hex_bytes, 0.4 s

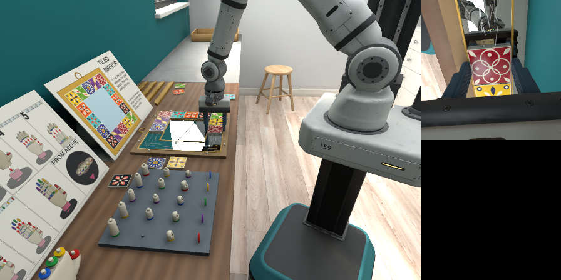R 7 475 853, 1 100 0, -99 1 11, 55. Base. Camera 502, -1 53 85, 100 3 0

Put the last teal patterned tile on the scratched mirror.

800800800800800800669800800800
